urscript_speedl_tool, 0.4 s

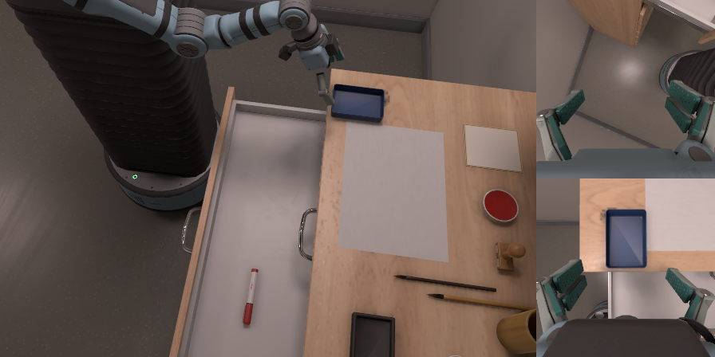R 170 844 658, 46 88 -7, -15 0 -99, 120. L 171 795 1044, 12 97 -22, -95 5 -30, 120. Camera 1108, 1 90 43, 100 -1 0

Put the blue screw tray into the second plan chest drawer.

speedl(in_tool([0.000, 0.003, 0.069, 0.00, 0.00, 0.00]), a=5) # right
rq_move(0) # right
speedl(in_tool([0.000, 0.000, 0.000, 0.00, 0.00, 0.00]), a=5) # left
rq_move(0) # left
